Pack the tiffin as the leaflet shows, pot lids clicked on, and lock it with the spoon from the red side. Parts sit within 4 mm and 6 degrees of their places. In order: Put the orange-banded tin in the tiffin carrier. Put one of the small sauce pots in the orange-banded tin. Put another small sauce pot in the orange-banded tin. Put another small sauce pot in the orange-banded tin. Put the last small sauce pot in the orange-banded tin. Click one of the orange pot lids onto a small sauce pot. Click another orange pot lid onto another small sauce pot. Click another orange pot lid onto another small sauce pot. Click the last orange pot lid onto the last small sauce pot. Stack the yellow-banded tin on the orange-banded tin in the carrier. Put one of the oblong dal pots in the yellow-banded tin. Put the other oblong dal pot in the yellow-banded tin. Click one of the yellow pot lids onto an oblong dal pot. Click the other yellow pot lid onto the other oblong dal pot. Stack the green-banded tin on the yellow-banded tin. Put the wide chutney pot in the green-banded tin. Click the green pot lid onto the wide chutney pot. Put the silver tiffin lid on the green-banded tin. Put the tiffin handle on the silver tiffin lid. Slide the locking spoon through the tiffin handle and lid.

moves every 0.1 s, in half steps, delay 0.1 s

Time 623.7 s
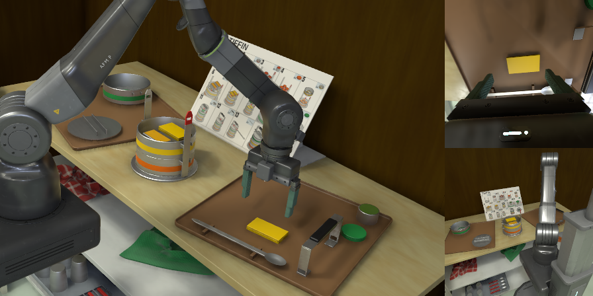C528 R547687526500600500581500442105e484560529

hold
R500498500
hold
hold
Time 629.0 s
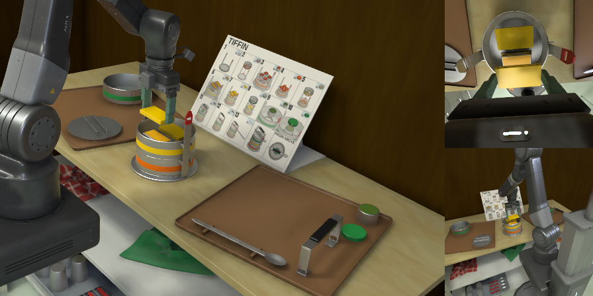C528 R477665593500600500568500426086e432539546

R502498505
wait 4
R501500498
R502502496
hold
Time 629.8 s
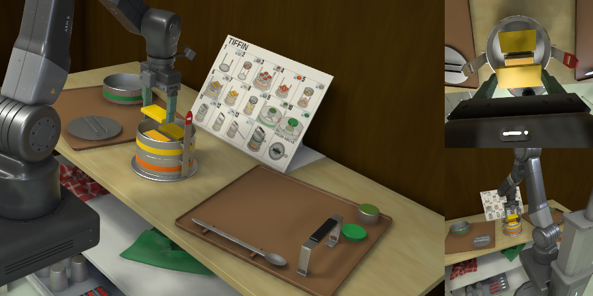C528 R477665594500600500568500426086e432540547

hold
hold
R501524503492500503500
R500548504482500506500
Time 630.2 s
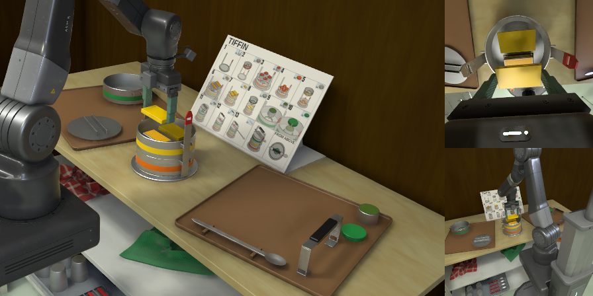C528 R477667594499600498568499426086e434541550

R500556506482500507500
R500548504487500505500
R500534500
R499518497498500499500
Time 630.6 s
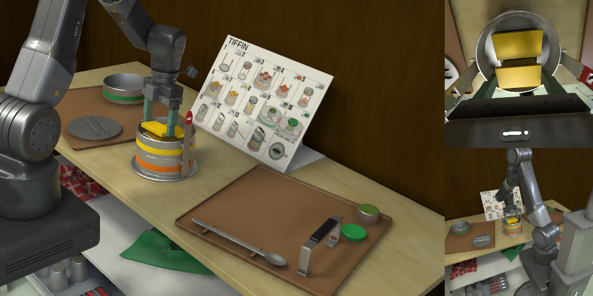C528 R478678595495599488568494427086e439547561

R498508490
R499504487
R500504489502500501500
R500504494504500500500
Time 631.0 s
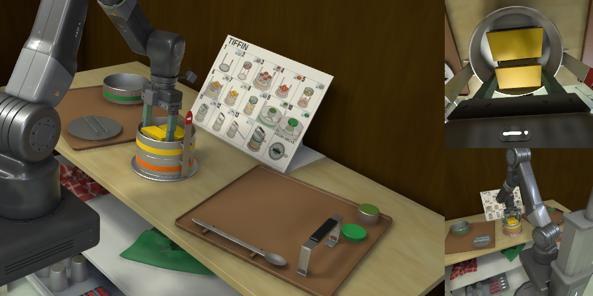C528 R477679594495599488568494427086e440548561

R498506499510500496500
R499506502516500492500
R499506502516500494500
R500508500512500497500
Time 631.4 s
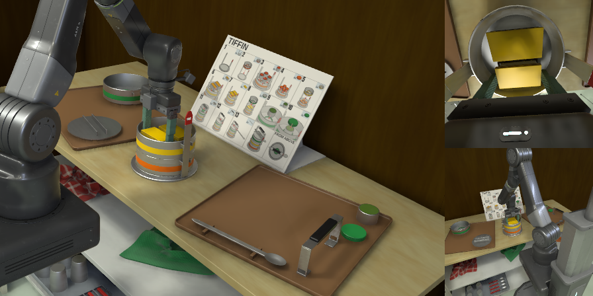C528 R477681594499600497568498426086e439546559

R499512497
R499516497
R498518499
R498518499
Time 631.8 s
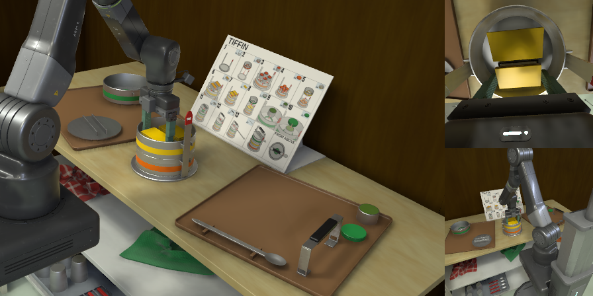C528 R477682594500600500568500426086e439546559

R498514499
R500508500500500500510
R500506500
R498504499
hold
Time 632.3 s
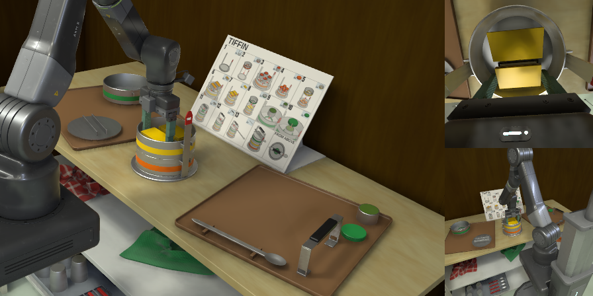C528 R477682594500600500568500426096e439547559

R501498498
R501498498
hold
hold
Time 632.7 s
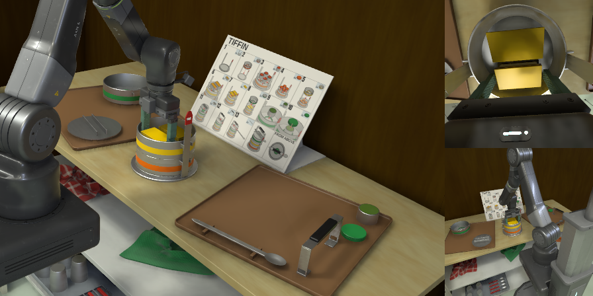C528 R477682594500600500568500426096e439547559

hold
R499484497
R498468499
R496458500
R488454503500498500500
R463458515500490500500
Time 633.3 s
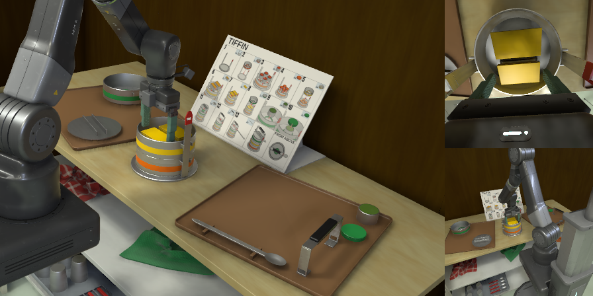C528 R477677594500600500568500426096e437544555

R438466528500478500500
R424470542500472500500
R418472550500470500460
R418476556499468502460
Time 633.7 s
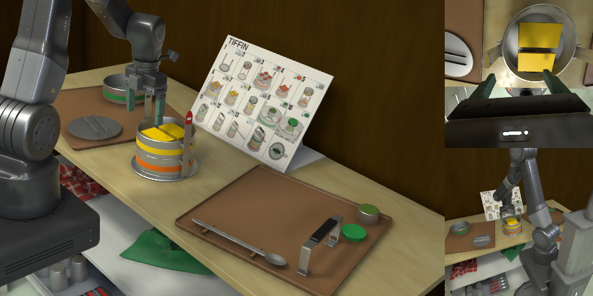C528 R466668600501600500577500436096e428541551

R422480562499468502460
R426482568500470500460
R430484573502470501460
R438490580501468503469
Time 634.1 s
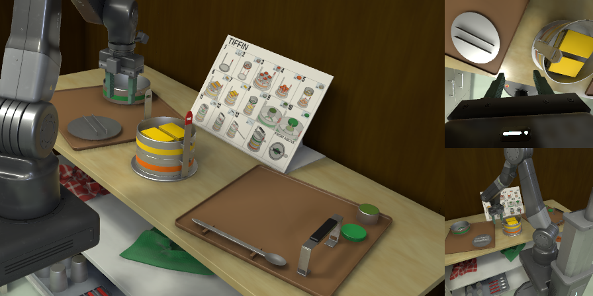C528 R448664615501600499590499457056e421541554

R445494583499468502500
R454498589500470500500
R461500592502470501500
R470506596502468501500
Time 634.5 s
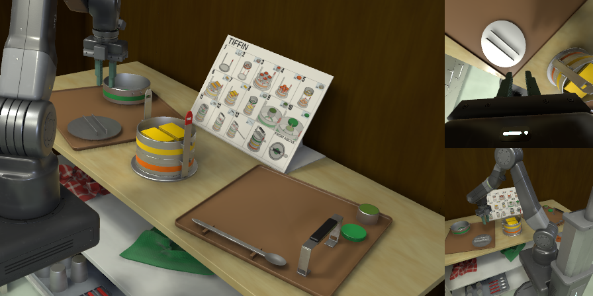C528 R435662636501600499598499482025e415548568

R478510597502468501500
R485514598502470501500
R491516598502470501500
R496518598500468500500
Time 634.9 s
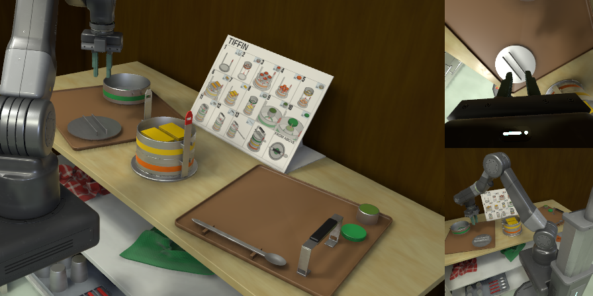C528 R431665655500600500600500503025e414555580

R497520599500468500500
R496522596502470501500
R495524595502470501500
R491524594502470501500
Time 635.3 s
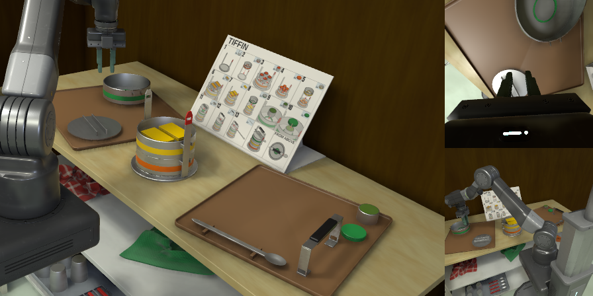C528 R430670680500600499596500530025e414576600

R486524590502472501500
R483518571503476499500
R485512552503482499500
R489504530502490501500
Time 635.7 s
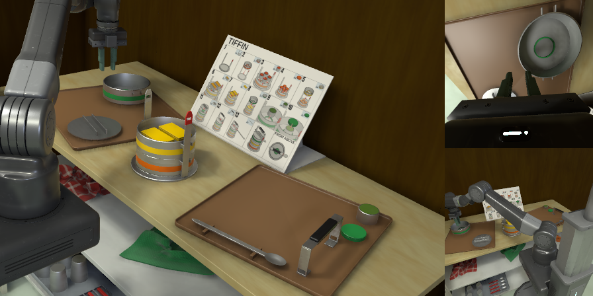C528 R427675698500600499588500548025e412594611

R495500513502494501500
R497498503
hold
hold
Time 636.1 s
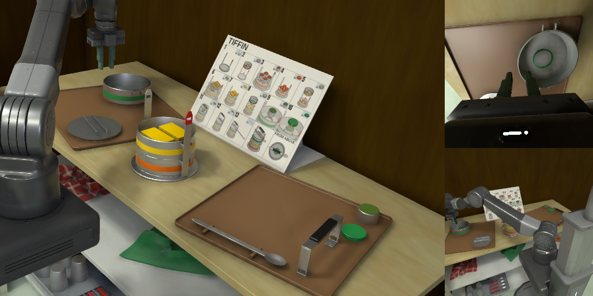C528 R426676702500600500586500552025e412597612

hold
hold
hold
R502496496
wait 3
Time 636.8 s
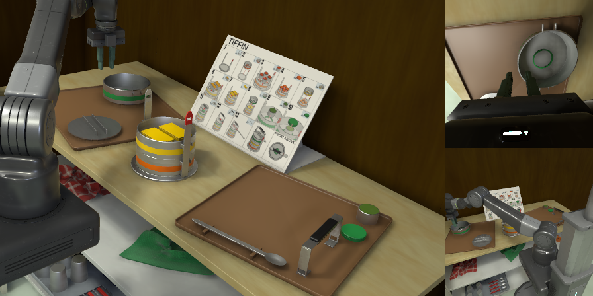C528 R426676702500600500586500552025e412597612

R499504497500502500500
R498516499500504500500
R498538499
R499556497
R500566496
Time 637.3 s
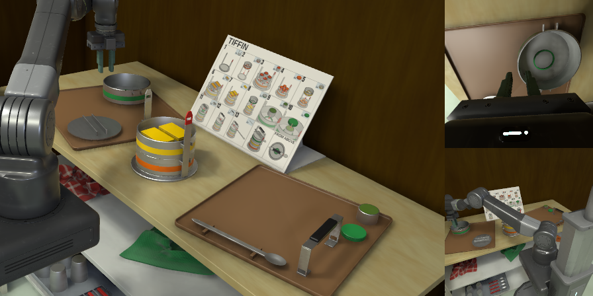C528 R426682702500600500587500550025e412600614

R500566496
R499554497
R499534497
R499516497
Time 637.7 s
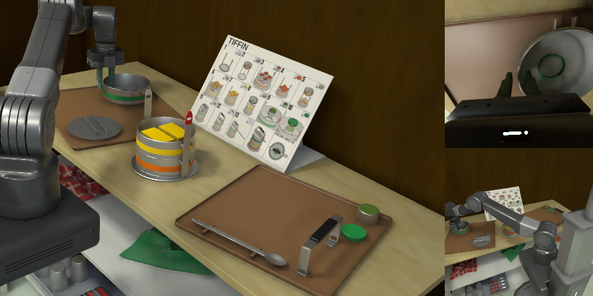C528 R426695702500600500587500550025e411605616

R501502498
hold
R501496498500500500475
R499498497
hold
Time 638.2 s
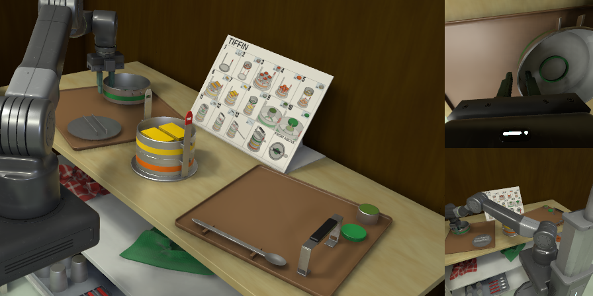C528 R426697702500600500587500550025e411606616

hold
hold
hold
hold
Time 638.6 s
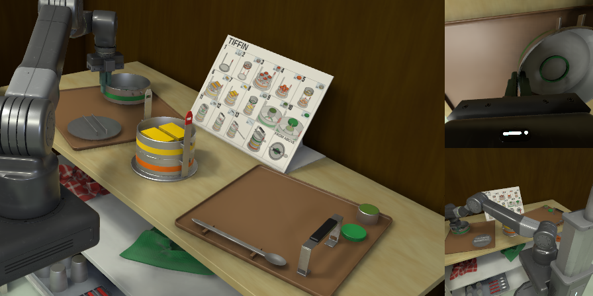C528 R426697702500600500587500550005e411606616

hold
R502484496
R503468493
R508448471
R516438446501498498500
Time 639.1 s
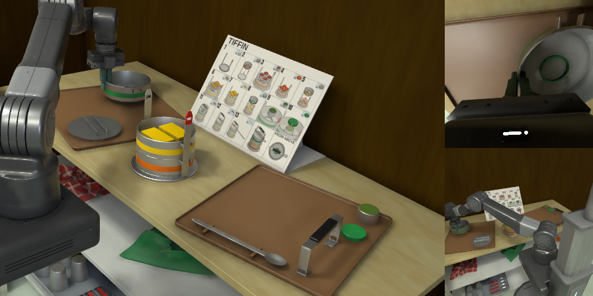C528 R426691699500600500587501550005e412600613

R522430427501496498500
R526432418500494500500
R528434414500494500500
R530436413
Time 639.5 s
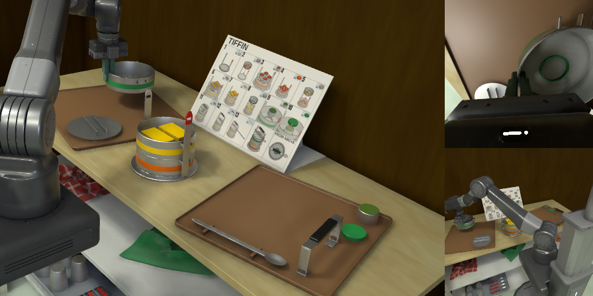C528 R432677682499600500585500553005e415577601

R531436411499496497500
R533438412499494497500
R533440412500494500500
R535442411500494500500
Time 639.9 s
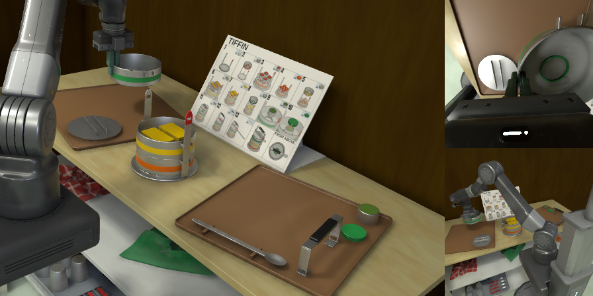C528 R438666666500600500583500556005e417564589

R536444409
R536446409499496497500
R539450408500494500500
R541452409500494500500
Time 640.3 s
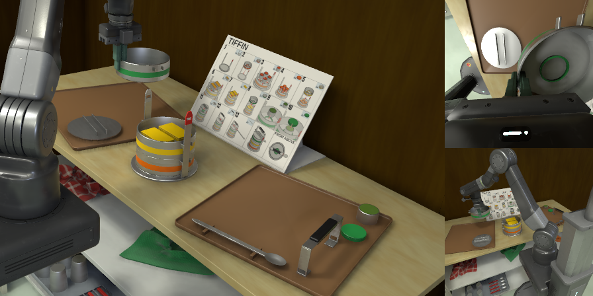C528 R446653643500600500580500559005e421547567

R541456407501494498500
R542460405499494497500
R543464403498496499500
R543470403500496500500
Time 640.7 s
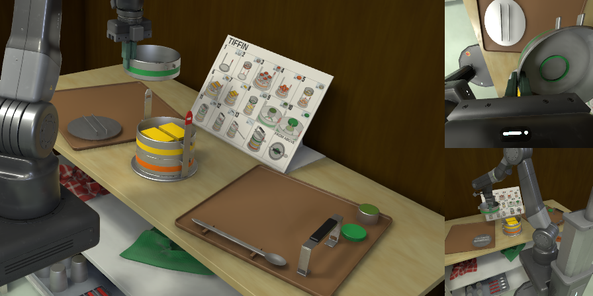C528 R454645625500600500578500562005e422541554

R544478401501494498500
R542486400
R540496400500496500500
R535504402498494499500
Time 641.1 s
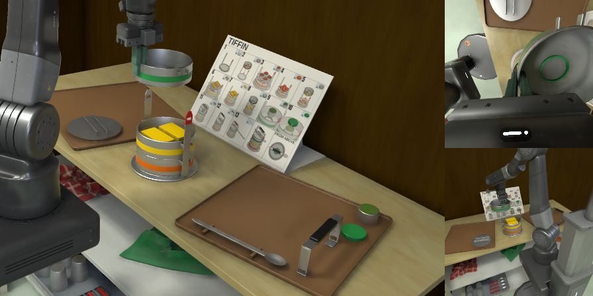C528 R463642603500600500576500565005e422536538

R526510418
R517512440501498498500
R509510463501498498500
R504504480
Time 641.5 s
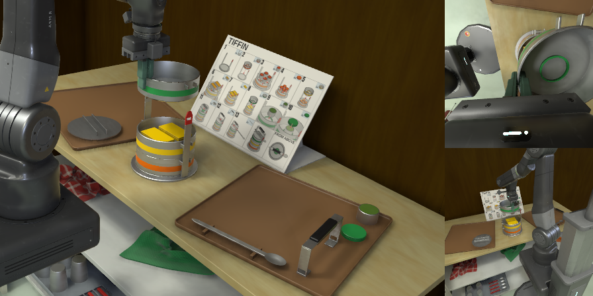C528 R468644587500600500574500567005e421534528

hold
hold
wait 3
R500500500
hold
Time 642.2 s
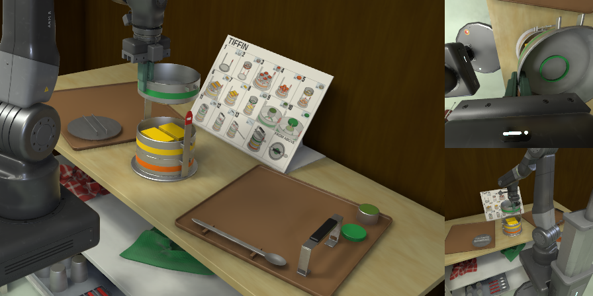C528 R468645586500600500574500567005e420534527

R500500500
hold
hold
R500504500500502500500
R500512500500504500500
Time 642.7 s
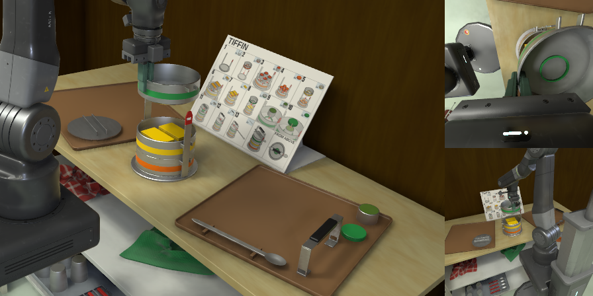C528 R469645586500600499574500567005e421534528

R500522500501504498500
R498530499
R498542499
R500550500
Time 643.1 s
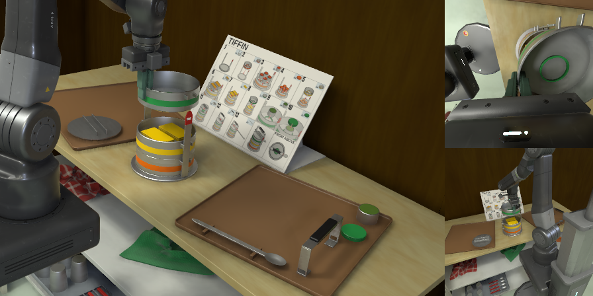C528 R468651586501600499576500565005e422534530

R501552498
R501550498
R499550497
R500548500
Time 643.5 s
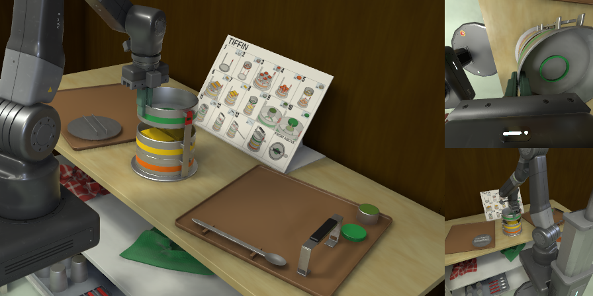C528 R468665586500600499576500565005e427537540

R500538500
R500524500
R499512497
R499506497500500500512
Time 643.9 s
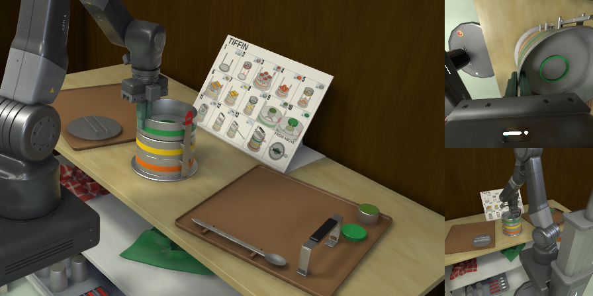C528 R468671586500600499576500565005e430539546

hold
R501502498
hold
R501500498500500500500
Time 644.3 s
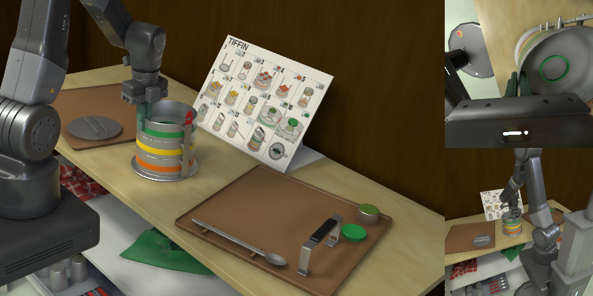C528 R469672586500600500576500565017e430539546

R498500499
hold
hold
hold
R501482498
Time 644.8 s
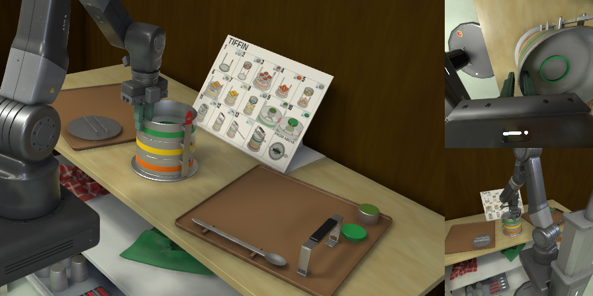C528 R468672586500600500576500566017e430539546

R501460498
R508434497500504500500
R522416494502510501500
R551424487503518503500
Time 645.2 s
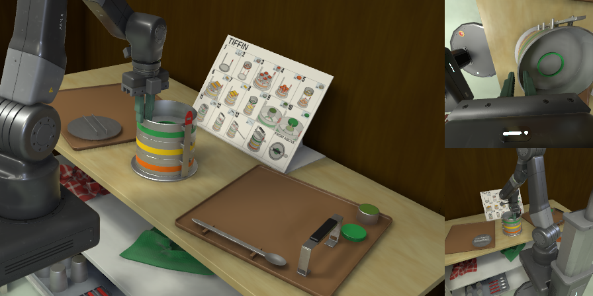C528 R470661586500600500577500564017e426536536

R578446479505528504500
R596470478505532504500
R603488476506530502540
R606502475506530502540
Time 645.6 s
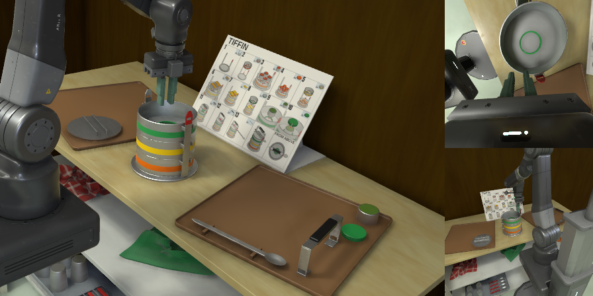C528 R487651582498600504588500547017e432536534

R606510475506532502540
R603516476504532500540
R603520476504530500539
R603522476506530500500
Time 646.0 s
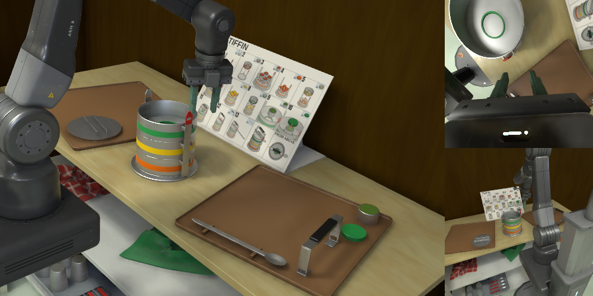C528 R508653577497600508596500527053e443540538

R601524476506532500500
R600526475507532499500
R601528476507530499500
R601528476505530498500
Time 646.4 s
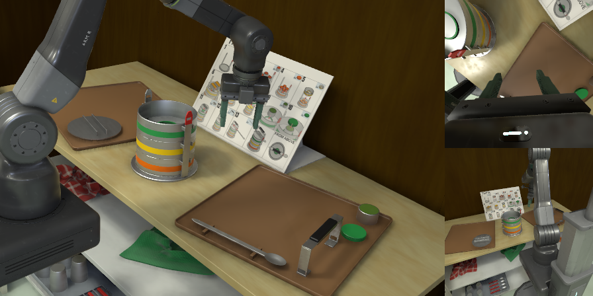C528 R531658571499599514600501504070e459546540

R600530475505532498500
R599530477505532498500
R599530477507530499500
R600532475508530497500
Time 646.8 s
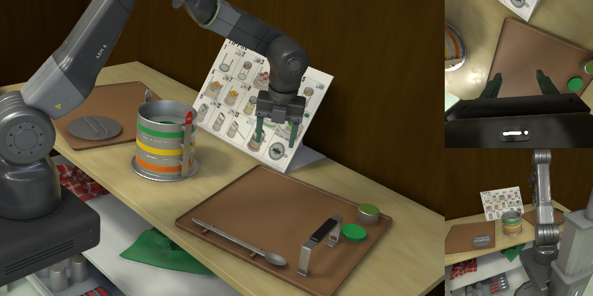C528 R556666565504598518597501477070e479559540

R600532473506532496500
R598530474506532496500
R598530474506532496500
R600532475504530495500
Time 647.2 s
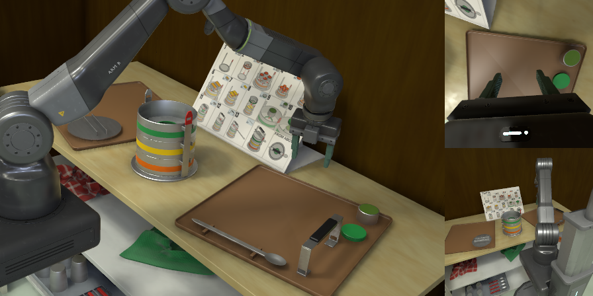C528 R579673559510597521589501455070e494573537

R600532473504530495500
R599530472505532493500
R592526472505530493500
R577520478504524495500
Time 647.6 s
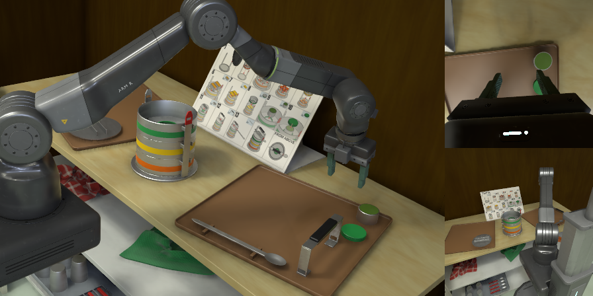C528 R599680553517596521578500437070e504585536

R560514482504518495500
R535508489502512496500
R518502494501506498500
R505498498
